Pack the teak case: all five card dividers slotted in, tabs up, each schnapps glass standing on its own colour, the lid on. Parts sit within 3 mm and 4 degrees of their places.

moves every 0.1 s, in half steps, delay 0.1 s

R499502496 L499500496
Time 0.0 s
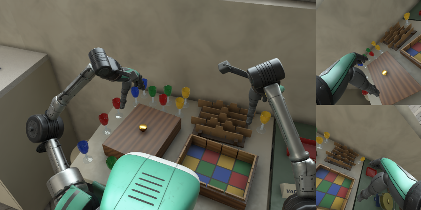C542 R567637400501600500554500584096t515488623i521606624m504606625r487607622l472604602e572643315 L470649435499600501448500415096t515512623i521394624m504394625r487393622l472396602e395660405

R496494495 L498494494
R495478491502500499500e493490515 L495478493502500499500e523496517
R492460490e491472511 L495460491e529486522
R492444490e488456508 L494446489e529472517
R495440491502500499500e482448510 L497440491502500499500e529462511
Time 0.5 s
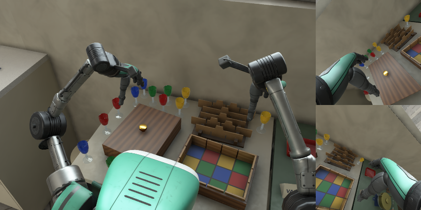C542 R567630399502600501554499584096t515488623i521606624m504606625r487607622l472604602e571640315 L469643434500600501448501415096t515512623i521394624m504394625r487393622l472396602e398658407

R498444494e479450512 L499444496e530462509
R499458498e483458512 L500456500e523466505
R500464500e485462511 L500464500e518468503
R498464501e485460511 L499462498e518468503
R497460499e483458512 L501460496e520466502
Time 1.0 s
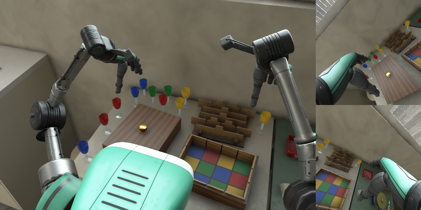C542 R566617399502600501554498584096t515488623i521606624m504606625r487607622l472604602e568626313 L469630434500600502448501415096t515512623i521394624m504394625r487393622l472396602e401648407

R499462498e483458512 L499460498e519466500
R499468498e483462512 L502466499e521470501
R500474500498500501500e484468516 L503472501e521476501
R501478502e487468517 L503474501498500501500e519476500
R501482504e490470514 L501480502e511474496
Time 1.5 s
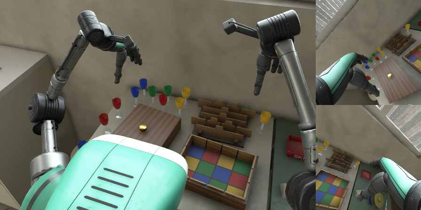C542 R567608399502600500554499584096t515488623i521606624m504606625r487607622l472604602e565615311 L470621434500600502448501415096t515512623i521394624m504394625r487393622l472396602e403640406

R501496502501500502500 L501494502
R500506500 L500504500
hold
hold
hold
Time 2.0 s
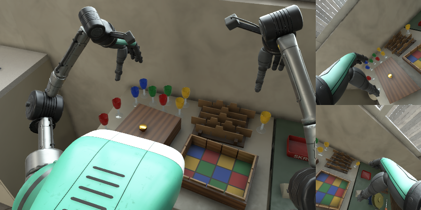C542 R567607401501600500554500584096t515488623i521606624m504606625r487607622l472604602e566611311 L470620435499600501448500415096t515512623i521394624m504394625r487393622l472396602e402636405

hold
B503507500
B508520500
B515536500
R487504511497500499500 L489508512497500499500 B520547500
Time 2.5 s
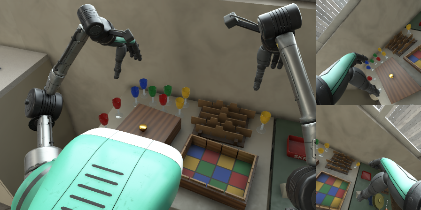C542 R566606403500600501554499584096t515488623i521606624m504606625r487607622l472604602e564611313 L468618437499600502448501415096t515512623i521394624m504394625r487393622l472396602e401636408

B522552501
B521550501
B517541500
L504494486 B512528500
B505512500
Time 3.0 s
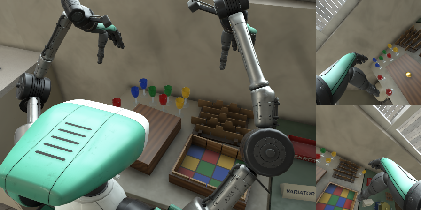C542 R548607427501600499554500584096t515488623i521606624m504606625r487607622l472604602e548611335 L451620462500600500448500415096t515512623i521394624m504394625r487393622l472396602e386636429

hold
hold
hold
hold
hold
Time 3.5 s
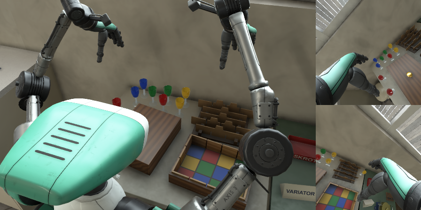C542 R549607426501600500554500584096t515488623i521606624m504606625r487607622l472604602e547610337 L452619461499600501448500415096t515512623i521394624m504394625r487393622l472396602e384636432

hold
hold
hold
R498504494 L499502496 E492509
R497504497 E471532
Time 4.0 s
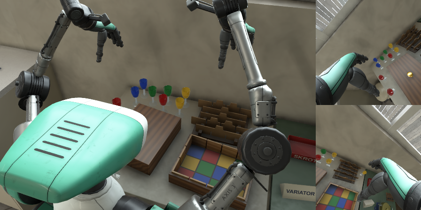C542 R548607427501600500554500584096t515488623i521606624m504606625r487607622l472604602e546611338 L451619461499600501448500415096t515512623i521394624m504394625r487393622l472396602e384636432

E444563
E423587
E419591
E437571
hold
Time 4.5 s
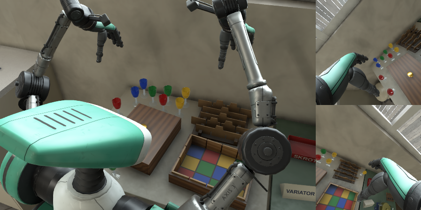C542 R548607427501600500554500584096t515488623i521606624m504606625r487607622l472604602e547611337 L451619462499600501448500415096t515512623i521394624m504394625r487393622l472396602e384636432

hold
hold
hold
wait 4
R494502499503500503500
R488504505506498508500
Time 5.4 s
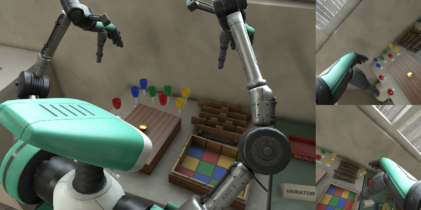C542 R548607427501600500554500584096t515488623i521606624m504606625r487607622l472604602e547611337 L451619462499600501448500415096t515512623i521394624m504394625r487393622l472396602e384636432

R482504512511496514500e497510515
R476504517515496519500e500510513
R468502521519496526500e502512512
R458498524524496535500e506516511
R450496528526496544500e509520511
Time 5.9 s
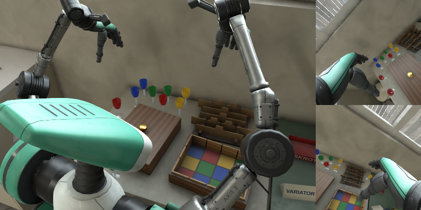C542 R543607432488599509552498586096t515488623i521606624m504606625r487607622l472604602e548612336 L451619462499600501448500415096t515512623i521394624m504394625r487393622l472396602e384636432

R445488527526496551500e511522507
R438480522528496560500e515522506
R436470516529498570500e518526503
R436456511528500581500e520528499
R443444506522500590500e518530500
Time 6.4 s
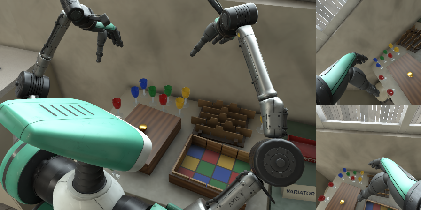C542 R527602440445578530549502587096t515488623i521606624m504606625r487607622l472604602e553616333 L451619462499600501448500415096t515512623i521394624m504394625r487393622l472396602e384636432

R452430498520500600500e520532499
R467418491515502609500e521532494
R489412483508502620500e521532494
R518406478504502628500e522538489
R551414477498500636500e522540489
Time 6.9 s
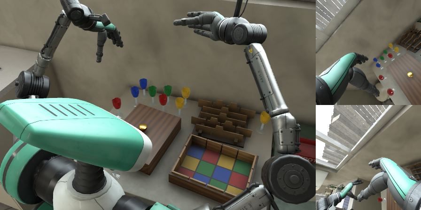C542 R516581440408502538537529588096t515488623i521606624m504606625r487607622l472604602e559621326 L451619462499600501448500415096t515512623i521394624m504394625r487393622l472396602e384636432

R582424477493500640500e521540491
R610444480488498647500e518538488
R628470480485498649500
R634494483484496645500
R616508487484492632500
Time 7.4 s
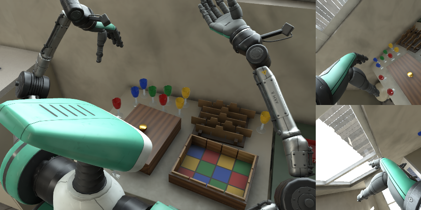C542 R540561436467416543483550585096t515488623i521606624m504606625r487607622l472604602e565629317 L451619462499600501448500415096t515512623i521394624m504394625r487393622l472396602e384636432

R589514492484488619500e503514510
R557514497484486606500
R535522502483484596500
R522528505482482592500e495494525
R514540507480480589500e496498527
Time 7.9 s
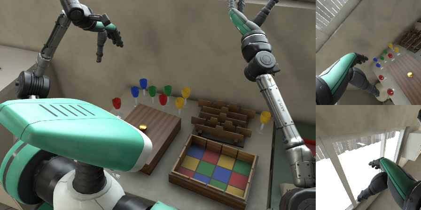C542 R565565436548432556437518576096t515488623i521606624m504606625r487607622l472604602e566630313 L451619462499600501448500415096t515512623i521394624m504394625r487393622l472396602e384636432

R505550506477478589500
R497560503477476591500
R490560498478476590500
R486566496477476591500
R485578494472478592500e502510512
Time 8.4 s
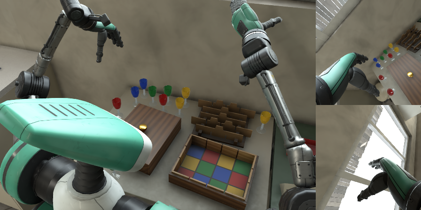C542 R567580438566494575427474563096t515488623i521606624m504606625r487607622l472604602e566630312 L451619462499600501448500415096t515512623i521394624m504394625r487393622l472396602e384636432

R490612490460488600500e502510506
R499650483445502600500e504514507
R510668471437516588500e505518509
R515666462437524572500e505518512
R517650455442530558500e503514510
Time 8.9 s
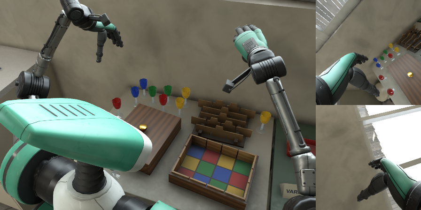C542 R565614435537567564461449577096t515488623i521606624m504606625r487607622l472604602e567633309 L451619462499600501448500415096t515512623i521394624m504394625r487393622l472396602e384636432

R513630450447530549500e503514516
R509610448453530541500e502510512
R506596451460528533500
R504574455465526526500
R503562459470522520500
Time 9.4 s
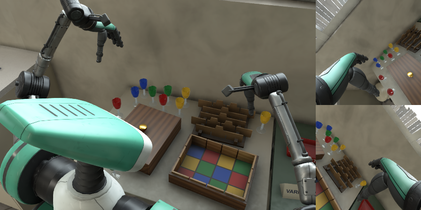C542 R568649420511598517503483598096t515488623i521606624m504606625r487607622l472604602e569637306 L451619462499600501448500415096t515512623i521394624m504394625r487393622l472396602e384636432

R501546466477516516500
R500532474483512511500
R499518483489508506500
R498508491
hold
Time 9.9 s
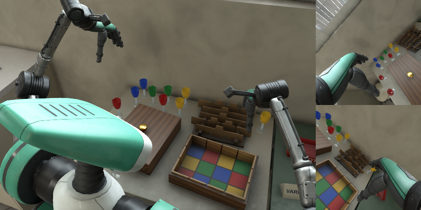C542 R568658413501600500516500599096t515488623i521606624m504606625r487607622l472604602e569638305 L451619462499600501448500415096t515512623i521394624m504394625r487393622l472396602e384636432

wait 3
R497500497
R496500495
hold
R496500495
hold
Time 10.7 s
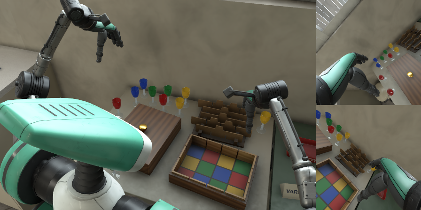C542 R568659413501600500516500599096t515488623i521606624m504606625r487607622l472604602e569638305 L451619462499600501448500415096t515512623i521394624m504394625r487393622l472396602e384636432

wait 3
Ri501500500m501500500r500484501l500495502
Ri502500500r500456492l502471507
Rm502500500r502437465l506442492
Ri502500500r503450448l507440464
Rr503476456l505465455
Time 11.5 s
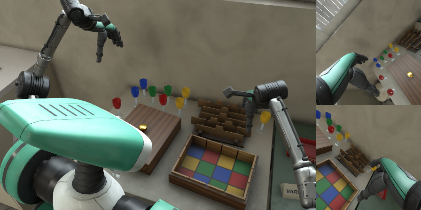C542 R568658412501600500516500599096t515488623i523606624m505606625r488551603l475560605e569638305 L451619462499600501448500415096t515512623i521394624m504394625r487393622l472396602e384636432

Rr501496478l501491465
Rl500500488
Rt500501500i500496501m500498500r500501496l500500494
Rt500507501i500490501m500493500
Rt500511501i500486501m500488500
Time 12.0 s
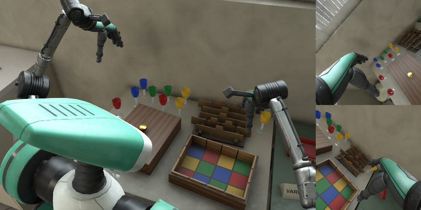C542 R568658412501600500516500599096t515488623i524605625m506606625r490540569l479538562e569638305 L451619462499600501448500415096t515512623i521394624m504394625r487393622l472396602e384636432

Rt500514501i500488500m500488500
Rt500513500i500489500m500488500
Rt500512500i500489500m500488500
Rt500513500i500488500m500488500
Rt500514500i500489500m500488500
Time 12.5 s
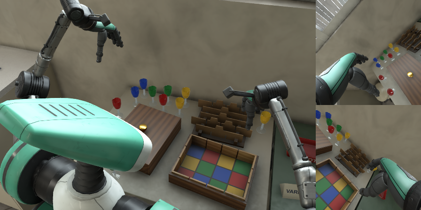C542 R568658413501600500516500599066t515506624i524585626m506589625r490540567l478539560e569638305 L451619462499600501448500415096t515512623i521394624m504394625r487393622l472396602e384636432

Rt500512500i500488500m500488500
Rt500510500i500488500m500488500
Rt500509500i500489500m500488500
Rt500509500i500494500m500490500
Rt500503500i500496500m500495500
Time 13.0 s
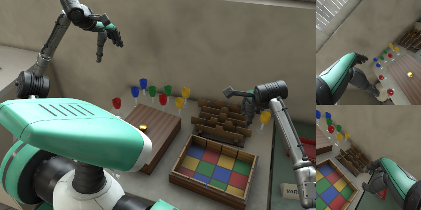C542 R568658413501600500516500599031t515523624i524567626m506570625r490540567l478539560e569638305 L451619462499600501448500415096t515512623i521394624m504394625r487393622l472396602e384636432

Rt500503500m500497500
Ri500498499
Rt500507499i499496499m500496499r500500498l501501499
Rt500503500i500501500m500499500r500500499l501500500
Rt500504499i500499500m500498499
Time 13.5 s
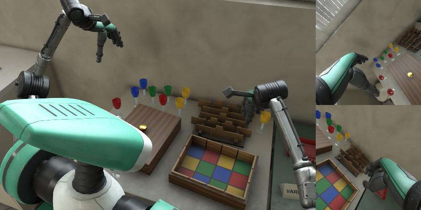C542 R568658413501600500516500599016t515530624i523561625m506563625r490540566l479539559e569638305 L451619462499600501448500415096t515512623i521394624m504394625r487393622l472396602e384636432

Rt500499500i500502500m500501500r500500501
R496502514i500501500
R494502536503502500500
R493502555504504499500
R492500563504504499500
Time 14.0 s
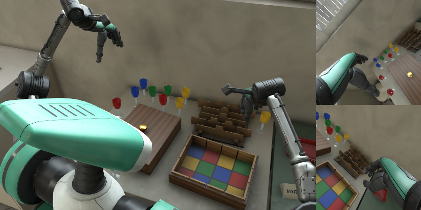C542 R567659417501600501517499599017t515531624i523563625m506563625r490540566l479539560e569637308 L451619462499600501448500415096t515512623i521394624m504394625r487393622l472396602e384636432

R492500566504504499500
R489500566504504499500e482490582
R491502564506504498500e478490580
R491500564506504498500
R491500564506504498500
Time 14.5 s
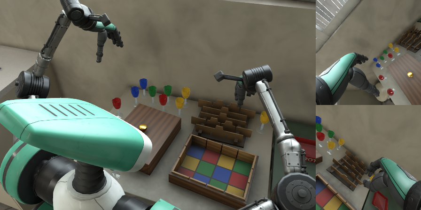C542 R566659435502600504520495598017t515531624i523563625m506563625r490540566l479539560e566634322 L451619462499600501448500415096t515512623i521394624m504394625r487393622l472396602e384636432

R491500564506504498500
R491502564506504498500
R491502564504504499500
R490502563504504499500
R488502561506504498500
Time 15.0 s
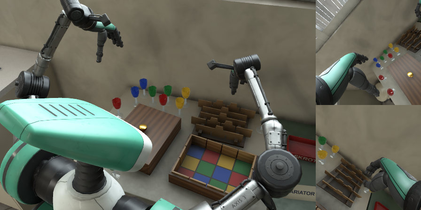C542 R564659453503600507524492597017t515531624i523563625m506563625r490540566l479539560e559633338 L451619462499600501448500415096t515512623i521394624m504394625r487393622l472396602e384636432

R488502561506504498500
R490502560506504498500
R490502560506504498500
R489502559504504499500
R488506546504504499500
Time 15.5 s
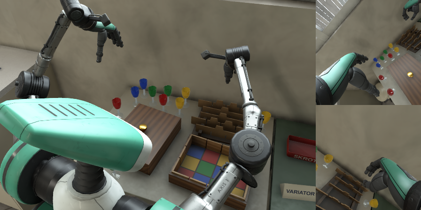C542 R563659470505599511527488596017t515531624i523563625m506563625r490540566l479539560e548633354 L451619462499600501448500415096t515512623i521394624m504394625r487393622l472396602e384636432

R488512523
R492510499502502499500
hold
hold
hold
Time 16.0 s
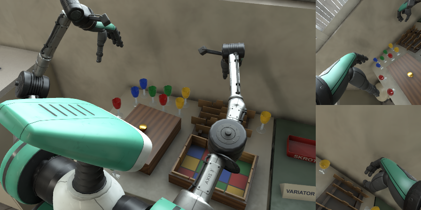C542 R562660477505599511528487595017t515531624i523563625m506563625r490540566l479539560e536634364 L451619462499600501448500415096t515512623i521394624m504394625r487393622l472396602e384636432

hold
hold
R487502485504502499500
R483510486506504498500
R487540497506504498500
R496572511509506498500
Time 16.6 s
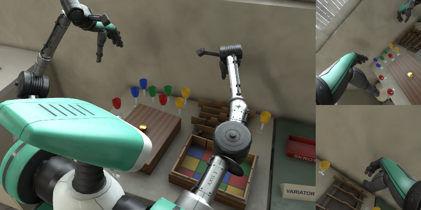C542 R561661477507599514530485594017t515531624i523563625m506563625r490540566l479539560e539634362 L451619462499600501448500415096t515512623i521394624m504394625r487393622l472396602e384636432

R500596518509506498500e474552534
R503600516509506498500
R502594509509506498500
R499590498507506499500
R495570491506504498500
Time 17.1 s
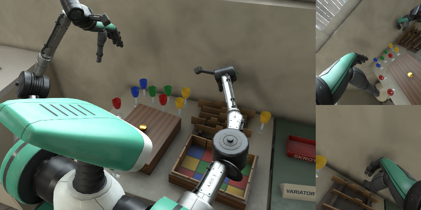C542 R562684484509598520534478591017t515531624i523563625m506563625r490540566l479539560e540643364 L451619462499600501448500415096t515512623i521394624m504394625r487393622l472396602e384636432

R494548489504502499500
R495524488
hold
hold
hold
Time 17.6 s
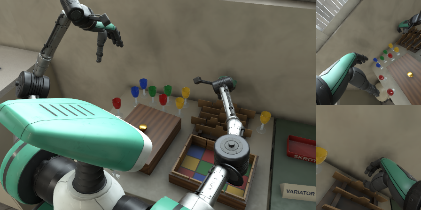C542 R563693484509597522535476591017t515531624i523563625m506563625r490540566l479539560e541649363 L451619462499600501448500415096t515512623i521394624m504394625r487393622l472396602e384636432

hold
R492516484500500500500
R489534480497500500500t500502500i500498500m500498500
R492544481t500504500i500496500m500496500
R493540485i500496500
R494524487t500503500i500496500m500496500
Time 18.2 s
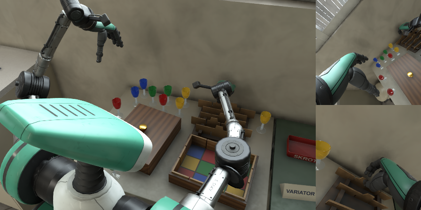C542 R562700483509597521535478591013t515533624i524561625m506560625r490540566l479539560e542651363 L451619462499600501448500415096t515512623i521394624m504394625r487393622l472396602e384636432

R494508487t500503500i500496500m500496500
Rt500503500i500495500m500496500
Rt500503500i500495500m500496500
Rt500503500i500495500m500496500
Rt500503500i500495500m500496500
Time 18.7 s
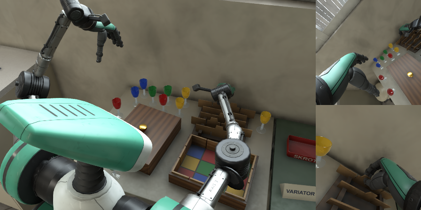C542 R562702483509597521535478591002t515537624i524554625m506555625r490540566l479539560e542652363 L451619462499600501448500415096t515512623i521394624m504394625r487393622l472396602e384636432

Rt499500500i500499500m501500500
R493496488t500505499i499498499m500499499r500500499l500500499
R493478488t501509497i499497498m500497498r500500497l500500497
R494456489t501510497i499496498l501500497e471490521
R494430487t501510497i499494498m500495498r500500497
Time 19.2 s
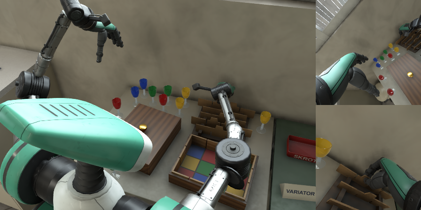C542 R562698483509597520535478591000t515539624i524553625m506553625r490540564l479539557e542650362 L451619462499600501448500415096t515512623i521394624m504394625r487393622l472396602e384636432

R493414488r500500497l501501497
R491422486
R493442488r500500497
R494470487r499500497l500500498
R494488489
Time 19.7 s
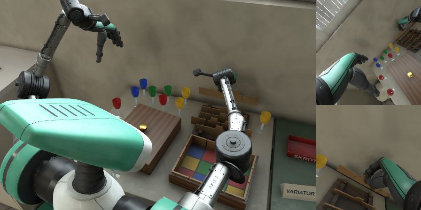C542 R562682483509597521535477591000t515539624i524552625m507553625r491540560l479540554e542643362 L451619462499600501448500415096t515512623i521394624m504394625r487393622l472396602e384636432

Rr500501497l500500498
hold
R493500485500500500500
R490494472496500501500i499496498r499501499l500501499
R485488453491502505500
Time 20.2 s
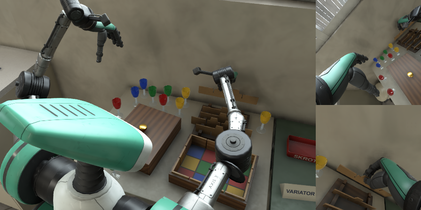C542 R561682482509598519535479591000t515539624i524552625m507553625r490541557l479540552e543643361 L451619462499600501448500415096t515512623i521394624m504394625r487393622l472396602e384636432

R477488428485502507500
R470496406481504508500r500501499l500501499e533484465
R465502394476504509500e532482461
R464502393476504509500e528486464
R464502393475504510500e525496464
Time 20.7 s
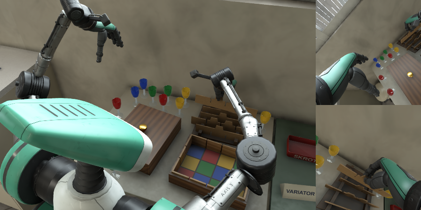C542 R555680463503600506539493592000t515539624i524552625m507553625r490542556l478542551e552637350 L451619462499600501448500415096t515512623i521394624m504394625r487393622l472396602e384636432

R464502393475504510500e522496464
R464504393475504510500e519498469
R465504394475504510500e516498472
R467504393474502509500e514500473
R465502391474502509500e513496471
